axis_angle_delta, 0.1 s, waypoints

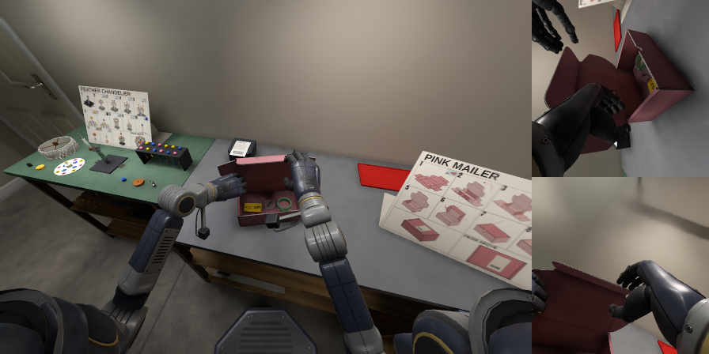R 488 -65 1049, 78 22 -58, 61 -7 79, 44, tips 15 18 124, 21 76 125, 4 76 125, -12 77 122, -27 79 109. L 514 115 918, 66 7 -75, -23 97 -11, 30, tips 15 -24 124, 21 -69 125, 4 -69 125, -12 -71 122, -28 -73 109. Base. Head 0 47. Camera 112 0 1423, 68 0 -73, 0 -100 0

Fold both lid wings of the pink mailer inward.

right position: 1.3 -3.8 -0.5; rotation: 0.77 0.61 -0.17 8.7; gripper: 4.3; thumb: 0.0 0.0 0.0; index: 0.0 0.0 0.0; middle: 0.0 0.0 0.0; ring: 0.0 -0.1 0.0; little: 0.0 0.0 0.0
left position: -0.4 2.3 1.8; rotation: -0.74 0.32 0.59 21.6; gripper: 3.2; thumb: 0.0 0.1 0.0; index: 0.0 0.0 0.0; middle: 0.0 -0.1 0.1; ring: 0.0 0.1 0.0; little: 0.0 0.0 0.0
base: 0.0 0.0 0.0
head: -0.3 0.0
